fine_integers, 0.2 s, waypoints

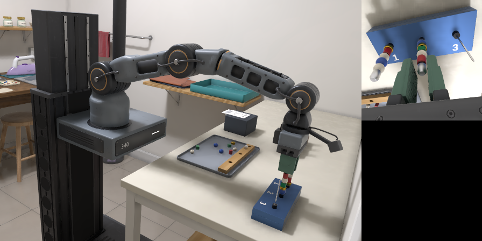R 693 20 128, 0 0 -100, -1 -100 0, 18. Base. Camera 829 -760 477, -50 81 -32, 84 54 8
69319,1971,12767,31411,-93,-61,1756,0,0,0

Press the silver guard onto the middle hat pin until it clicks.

69387,1901,12858,31414,-92,-63,2556,4,1,-2
